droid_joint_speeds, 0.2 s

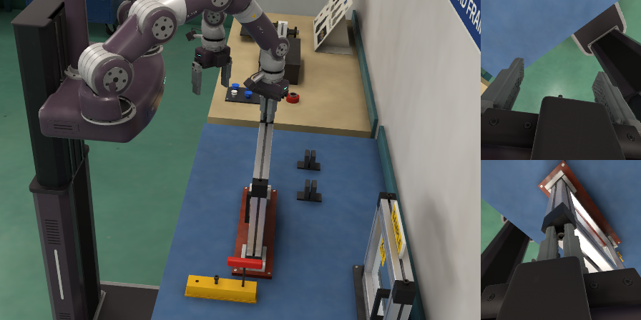R joints -37 51 8 79 1 42 -22, 448 105 311, 0 1 -100, 86 -51 0, 11. L joints -5 1 29 135 6 16 -48, 274 164 363, -1 -3 -100, -74 -67 3, 94. Torso joints 897. Base. Camera 424 -1462 1191, -2 83 -55, 100 7 6

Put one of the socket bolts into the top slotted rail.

[0.00, 0.00, 0.00, 0.00, 0.00, 0.00, 0.00, 0.66, 0.00, 0.00, 0.00, 0.00, 0.00, 0.00, 0.00, 0.00, 0.000, 0.000, 0.000, 0.00]
